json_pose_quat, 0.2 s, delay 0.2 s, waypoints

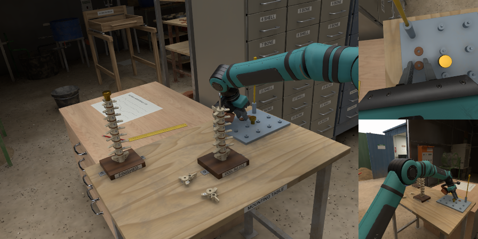R 944 -290 28, -8 -46 -88, -98 18 0, 26. Camera 338 740 605, 62 -66 -43, -76 -65 -10
{"arm": {"position": [0.944, -0.290, 0.028], "rotation": [0.184, 0.622, -0.745, 0.155], "gripper": 0.026}}

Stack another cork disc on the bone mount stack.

{"arm": {"rotation": [0.184, 0.624, -0.744, 0.154], "gripper": 0.020}}
